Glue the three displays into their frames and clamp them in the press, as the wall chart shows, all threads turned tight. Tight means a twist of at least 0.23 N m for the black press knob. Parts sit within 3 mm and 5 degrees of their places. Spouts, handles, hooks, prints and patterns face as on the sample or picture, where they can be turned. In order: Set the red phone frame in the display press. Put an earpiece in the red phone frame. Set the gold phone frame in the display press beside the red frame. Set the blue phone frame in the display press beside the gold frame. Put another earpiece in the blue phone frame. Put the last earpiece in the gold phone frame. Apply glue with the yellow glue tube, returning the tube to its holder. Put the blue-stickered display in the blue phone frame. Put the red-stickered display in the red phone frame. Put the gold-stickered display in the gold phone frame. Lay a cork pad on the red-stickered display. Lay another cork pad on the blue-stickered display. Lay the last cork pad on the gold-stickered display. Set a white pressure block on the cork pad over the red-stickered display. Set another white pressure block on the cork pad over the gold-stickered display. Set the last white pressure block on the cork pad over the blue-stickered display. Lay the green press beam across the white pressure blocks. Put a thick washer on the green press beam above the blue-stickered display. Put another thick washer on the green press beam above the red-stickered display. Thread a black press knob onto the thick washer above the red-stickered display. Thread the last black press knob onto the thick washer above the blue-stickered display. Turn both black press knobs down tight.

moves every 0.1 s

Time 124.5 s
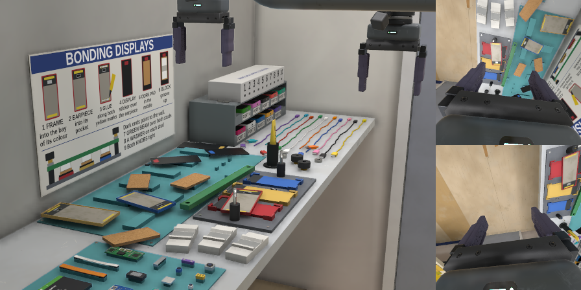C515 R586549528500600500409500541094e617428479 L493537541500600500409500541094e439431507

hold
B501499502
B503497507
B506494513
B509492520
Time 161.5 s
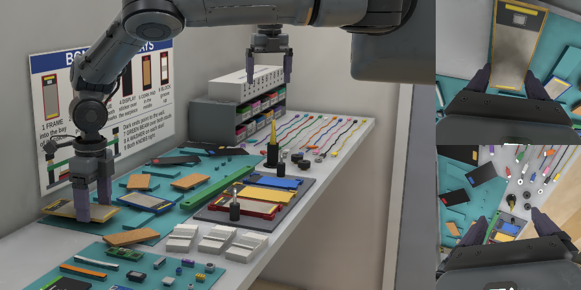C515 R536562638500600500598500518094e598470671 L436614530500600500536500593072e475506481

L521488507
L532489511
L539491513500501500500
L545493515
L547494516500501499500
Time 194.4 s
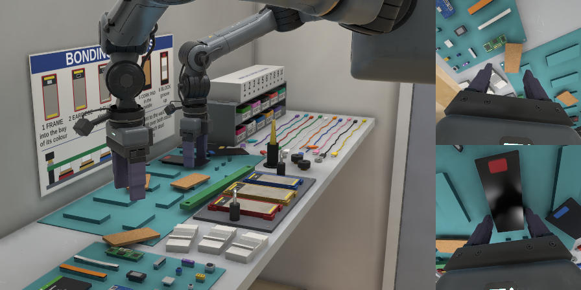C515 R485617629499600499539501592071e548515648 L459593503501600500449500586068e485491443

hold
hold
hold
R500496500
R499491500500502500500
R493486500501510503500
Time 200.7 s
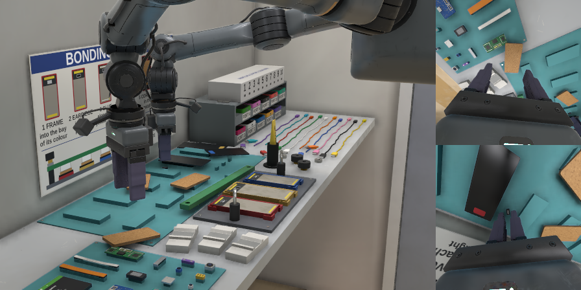C515 R464612622500600500524500403014e534525620 L459593503501600500449500586068e485491443

R500500501500500500500
hold
hold
hold
R500504500500502500500
R500509500500504500500
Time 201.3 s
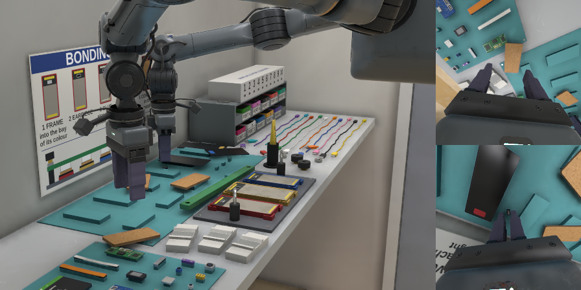C515 R464614622500600500522500403014e534525620 L459593503501600500449500586068e485491443

R498512500500504500500
R497513501500504500500
R499511500
R501508500
R501504500500500499500
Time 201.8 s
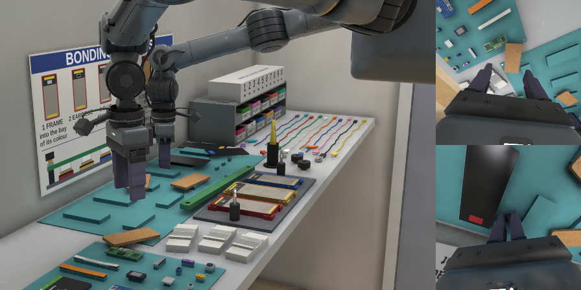C515 R464619622500600500518500402014e532525610 L459593503501600500449500586068e485491443

Re500499501 Le500500499
hold
R501501500500500500493
R501502501500500500500
hold
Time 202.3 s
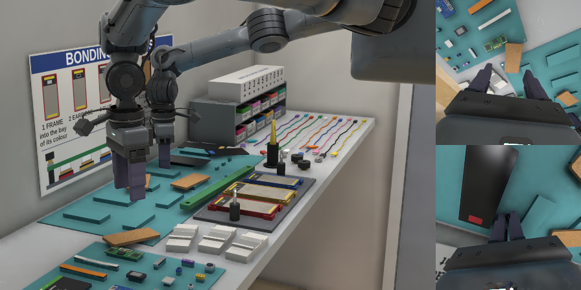C515 R464619622500600500518500402008e532525611 L459593503501600500449500586068e486491443

R500500500
hold
hold
R500500500500500500497
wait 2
R500496499e497495490
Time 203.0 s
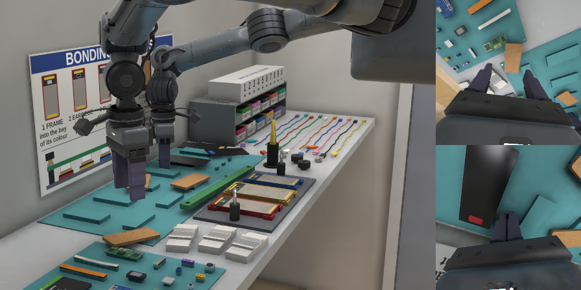C515 R464619622500600500518500402007e532525611 L459593503501600500449500586068e486491443

R496489500500500501500e496491487
R485482502501499504500e501495509
R492487500501498503500e508499535
R514500496499498498500e510499542
R526508491498498494500e509498535
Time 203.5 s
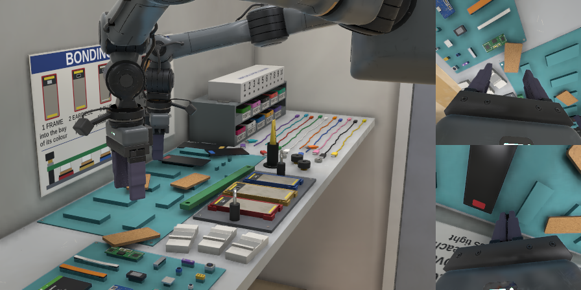C515 R459612622495600501520502402007e533522618 L459593503501600500449500586068e485491443

R520505494499498496500
R505495496500498499500
R502494497500498500500
R504495494500497500500
R514492486500492500500
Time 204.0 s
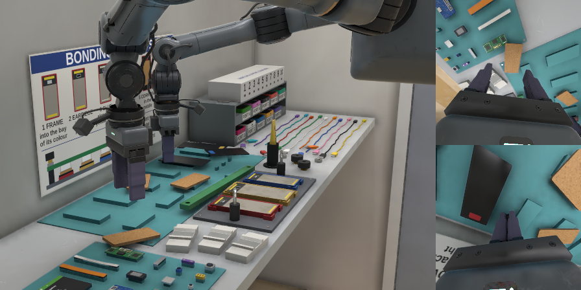C515 R468613618500600500524500403007e536521627 L459593503501600500449500586068e486491443

R524488475500486500500e513493530
R532489469500482500500e513493528
R535492464499480500500e511496521
R535494462499479500500e507492514
R536495462500478500500e500481507
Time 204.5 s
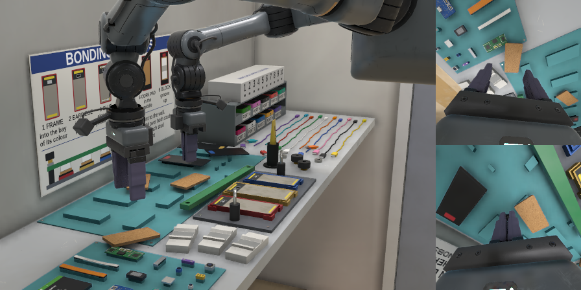C515 R482608603500600500551500414007e542518640 L459593503501600500449500586068e486491443

R537498462500479500500e497477502
R537500462500479499500e495481496
R536502462500479499500e492483490
R535504463499479500500e492491489
R531506468499482500500
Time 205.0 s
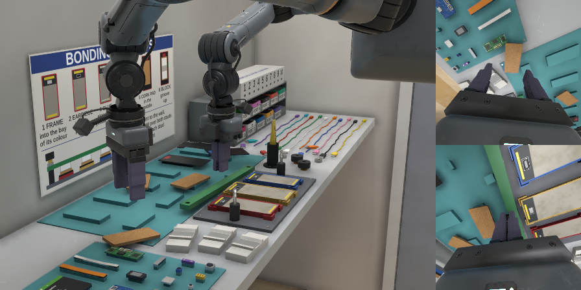C515 R504608580499600500584500445007e539508637 L459593503501600500449500586068e485491443

R525508475500486499500
R516508483500491499500
R508508491500495500500
R503506497
R501503499500499500500
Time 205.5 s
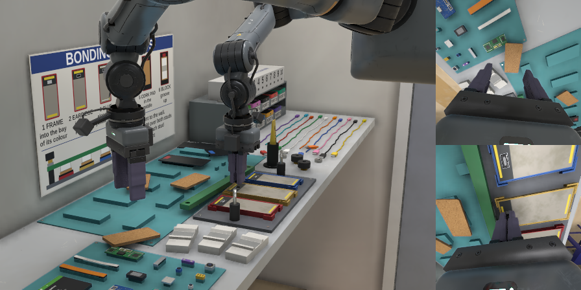C515 R513612572500600500591500459007e537512633 L459593503501600500449500586068e485491443

hold
hold
R500500500
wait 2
R500501500
R500503500
R500505500
R500506500
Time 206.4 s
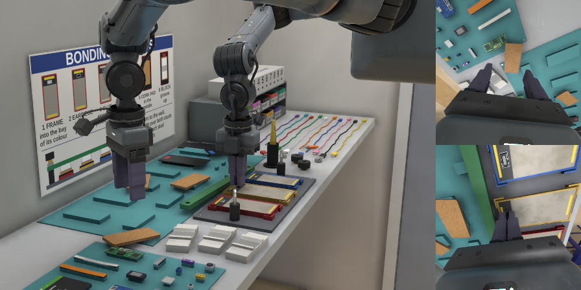C515 R513614572500600500591500459007e537512633 L459593503501600500449500586068e485491443

R500506500
R500504500499500500506
R500502499
hold
hold
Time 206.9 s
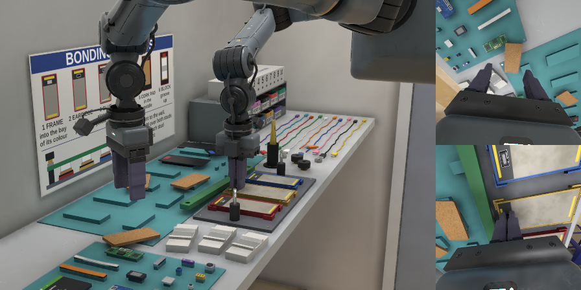C515 R513615572500600499591500459009e538514633 L459593503501600500449500586068e485491443

hold
hold
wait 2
R500496501
R501491502
R503486508
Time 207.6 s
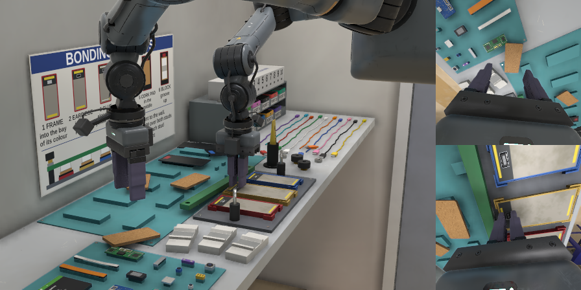C515 R513614572500600499591500459013e538513634 L459593503501600500449500586068e485491443

R507483516500500500529
R512481526e513481524
R515481534e520482531
R517482539e527485536
R519484542e530486536
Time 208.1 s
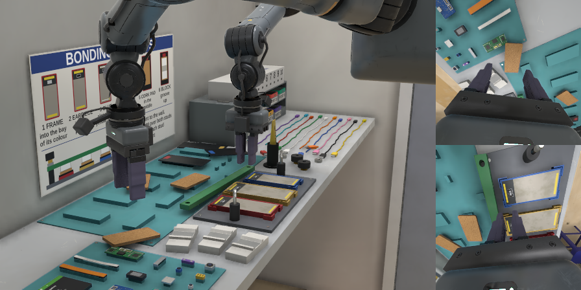C515 R518604585500600499591500459018e547504649 L459593503501600500449500586068e486491443

R520487544e535487535 Le500499501
R520488544
R520491544
R519493543
R517498537
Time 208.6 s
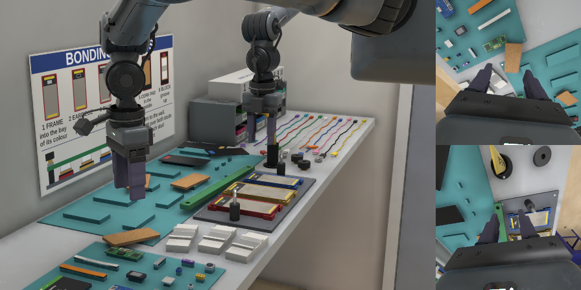C515 R530597612500600499591500459042e569499667 L459593503500600500449500586068e486490443

R514503529
R508506518e515498507
R503506509e505498502
R501504504e501501500
R501503501e500502500
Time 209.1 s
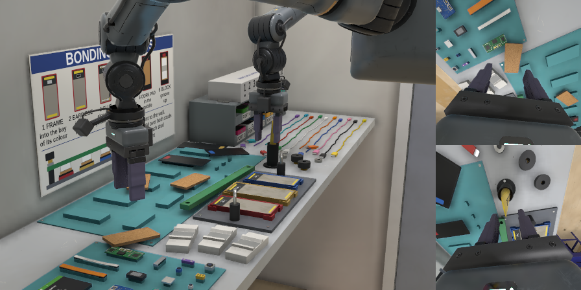C515 R535599621500600499591500459042e578499672 L459593503501600500449500586068e485490443

Re499501500 Le501504497
hold
hold
hold
hold
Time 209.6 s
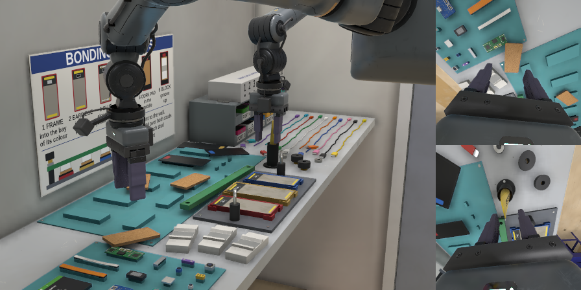C515 R535600621500600499591500459042e578499672 L459593503500600500449500586068e486491443

hold
R501502504
R503504508
R506506513500500499500
R507507516
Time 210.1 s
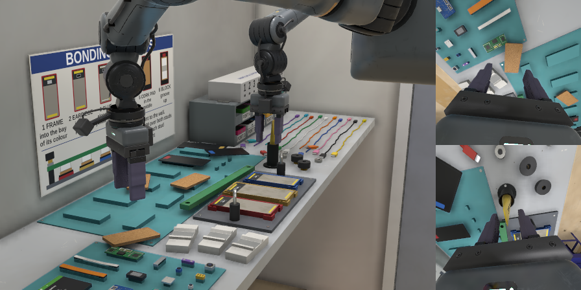C515 R535601624500600499591500459042e581500673 L459593503501600500449500586068e486491443

R507506516
R506503513
R504501509
R502501505
R501501502
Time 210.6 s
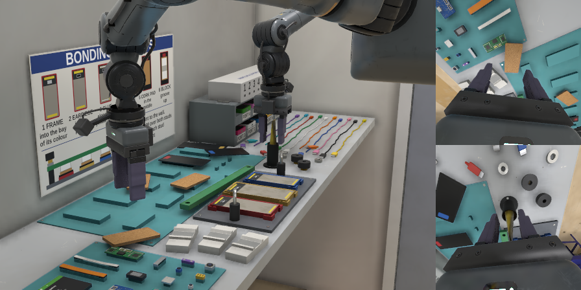C515 R539603631501600499591499460042e587501675 L459593503501600500449500586068e486491443

hold
hold
R500500500500500500497
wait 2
R500500500500500500496
hold
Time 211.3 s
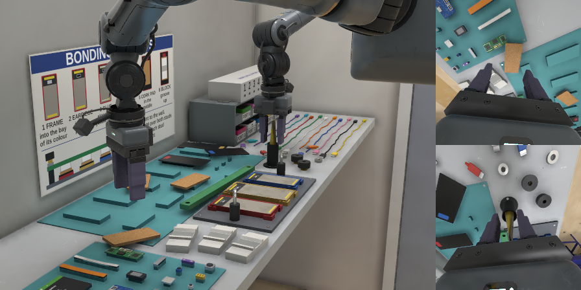C515 R539603631501600499591499460038e587501675 L459593503501600500449500586068e486491443

R500500500500500500497
hold
R500499500500500500497
hold
R500500500500500500497
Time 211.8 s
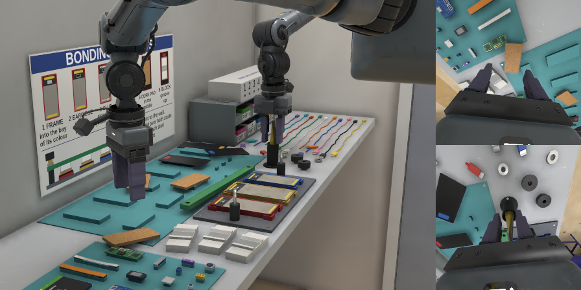C515 R539603631501600499591499460032e587501675 L459593503501600500449500586068e486491443

hold
R500500500500500500497
hold
R500500500500500500497
hold
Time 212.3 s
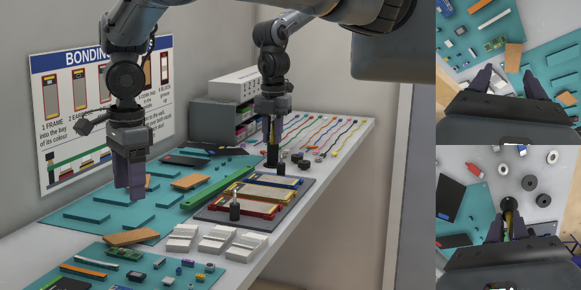C515 R539603631501600499591499460023e587501675 L459593503501600500449500586068e486491443

R500500500500500500497
hold
R500500500500500500497
hold
R500500500500500500497
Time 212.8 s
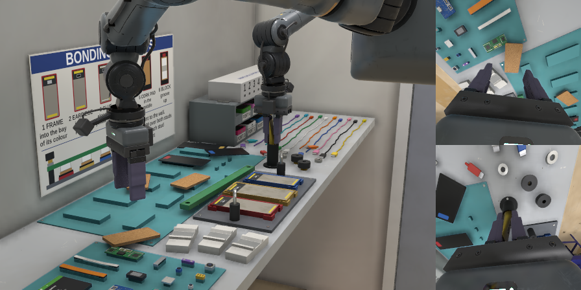C515 R539603631501600499591499460017e587501675 L459593503501600500449500586068e486491443

hold
hold
hold
hold
R500496500
R500490500
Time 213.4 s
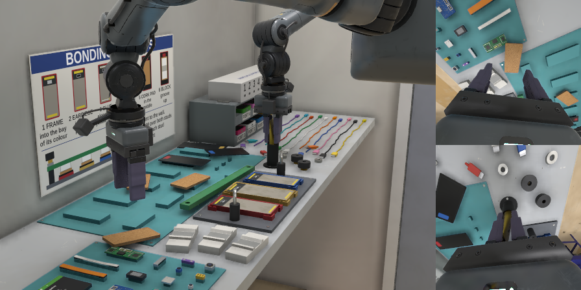C515 R539602631501600499591499460016e587501675 L459593503501600500449500586068e486491443

R499480501
R498472499
R496469491
R491470480e486482495
R485483466e466485487
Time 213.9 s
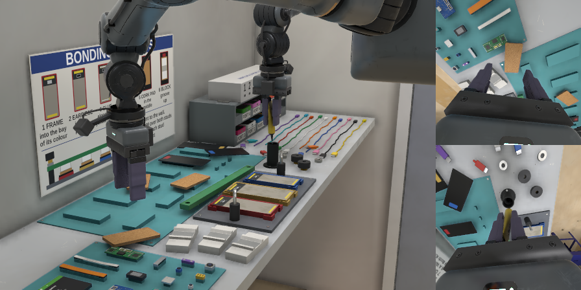C515 R537588627501600499591499460016e586493674 L459593503501600500449500586068e486491443

R480498456e450486477
R479510453e448493474
R481514456e452504471
R485517463e462511476
R488519472e471513479
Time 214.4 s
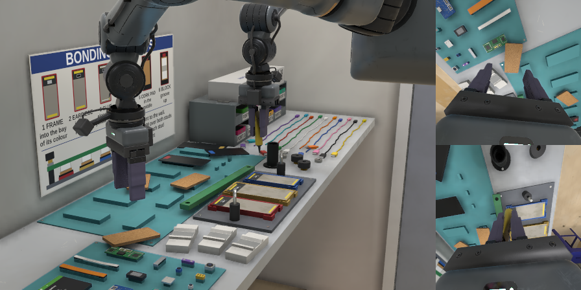C515 R527591605501600500591499460016e560492660 L459593503501600500449500586068e485491443

R493516484
R497511493
R499506498
hold
hold
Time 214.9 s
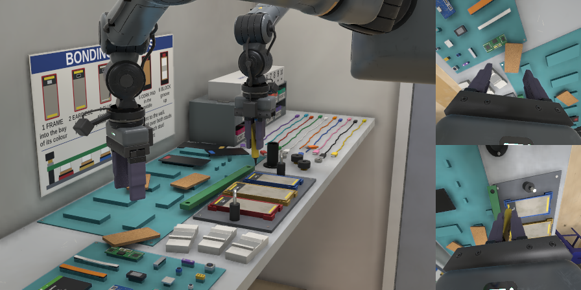C515 R524598599501600499591499460016e555496657 L459593503501600500449500586068e485491443

R500500500
hold
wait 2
R499505501
R498509501
R499508500
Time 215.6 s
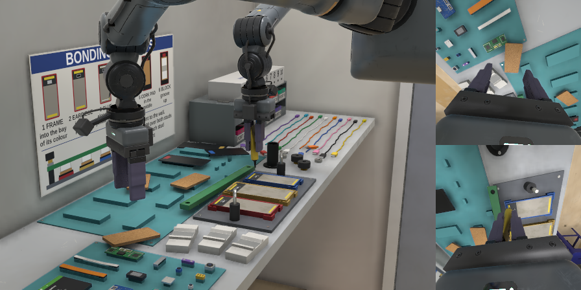C515 R524600599501600499591499460016e555497656 L459593503501600500449500586068e485491443

R500506499
R498503496
R496501493
R495500490
R496500488
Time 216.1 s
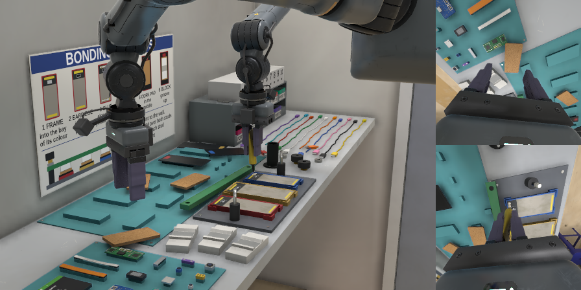C515 R523602596501600499591499460016e552499654 L459593503501600500449500586068e485491443

R495499488
R495499488
R495500490
R496500492
R497496494
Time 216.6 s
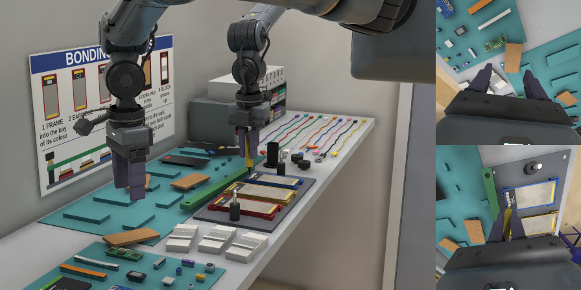C515 R520602590501600499591499460016e548500650 L459593503501600500449500586068e485491443

R496492494
R491491489
R486493481e486493482
R483499477
R484505478
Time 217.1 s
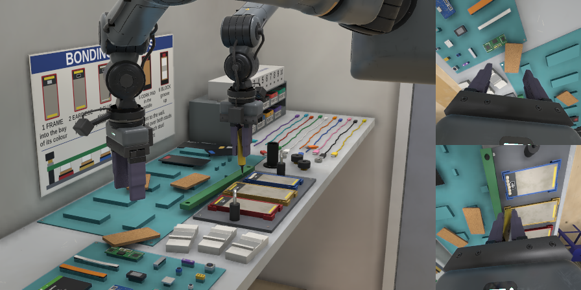C515 R515598583501600499591499460016e542498642 L459593503501600500449500586068e485491443

R490508485
R495508493
R497505495
R497502493
R495500490
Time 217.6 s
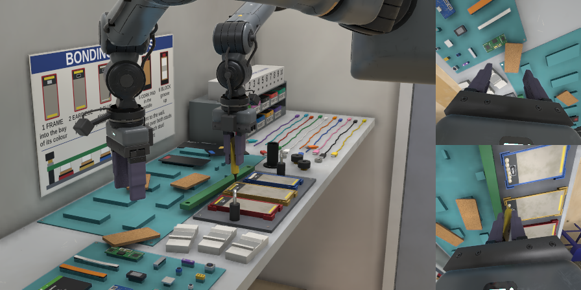C515 R511602577501600499591499460016e538501636 L459593503501600500449500586068e485491443

R495500489
R495500488
R495500488
R495500490
R496499491
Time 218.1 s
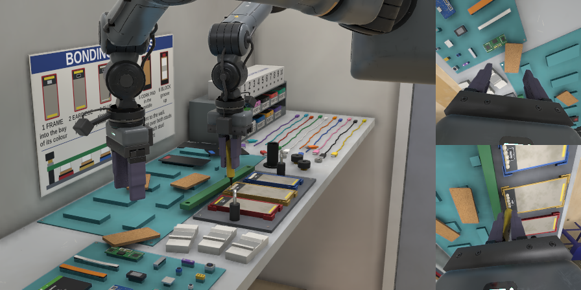C515 R508602570501600499591499460016e535502631 L459593503501600500449500586068e485491443

R497496494
R498492494
R495491487
R492493478
R491499473
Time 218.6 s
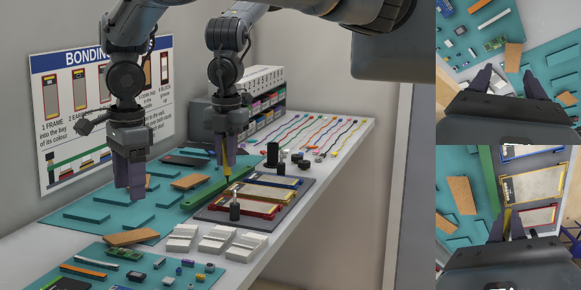C515 R505598563501600499591499460016e533500625 L459593503501600500449500586068e485491443

R492505475e491502475
R495508484
R497508492
R498505495
R497502492
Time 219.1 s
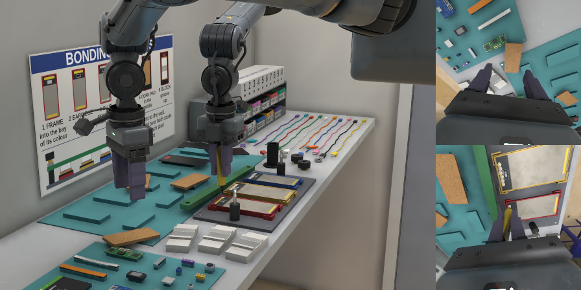C515 R503601555501600499591499460016e530502616 L459593503501600500449500586068e486491443

R496500490
R495500489
R495500488
R495500488
R495500490
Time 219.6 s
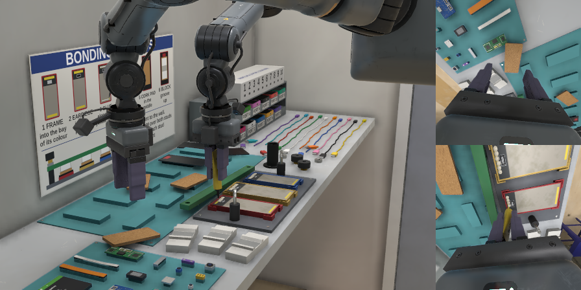C515 R500602549501600499591499460016e528503610 L459593503501600500449500586068e486491443

R496499492
R500495494
R506491496
R517490492
R529491487e500488497
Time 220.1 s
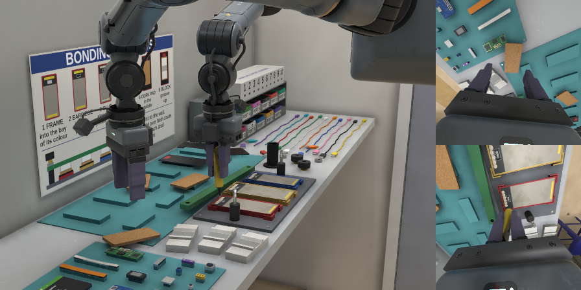C515 R501599545501600499591499459016e528502608 L459593503501600500449500586068e486491443

R538493483e499484494
R543497481e499494490
R542501481e498503491
R537503484e498506491
R524504489e498505492
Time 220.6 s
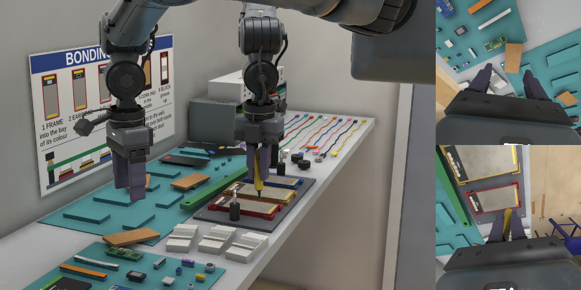C515 R522597536500600499591499460016e528500603 L459593503501600500449500586068e486491443

R513503494
R505502498
hold
hold
hold
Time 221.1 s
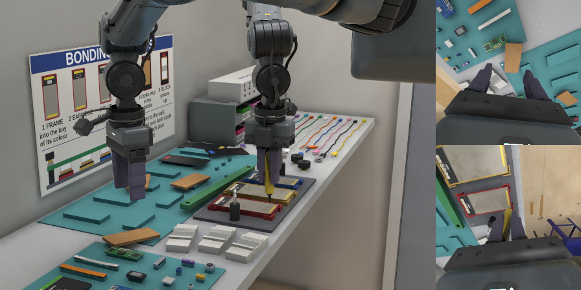C515 R528598534501600499591499460016e527501602 L459593503501600500449500586068e485491443

R500504500
R500507500
R500507500
R500506500
R501503503
